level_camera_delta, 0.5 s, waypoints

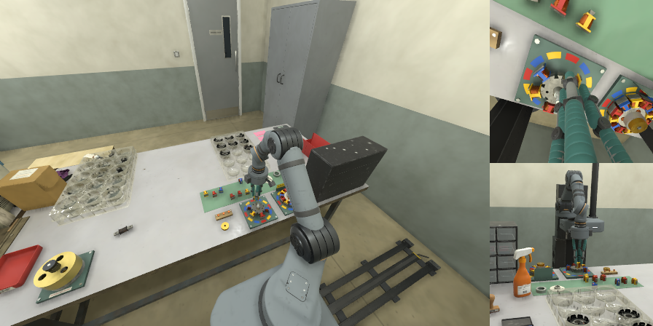R 64 734 594, -1 100 0, 0 0 100, 22. Base. Camera 821, 0 64 77, 100 0 0

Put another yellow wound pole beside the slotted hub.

R541501493500458500478 B500500500
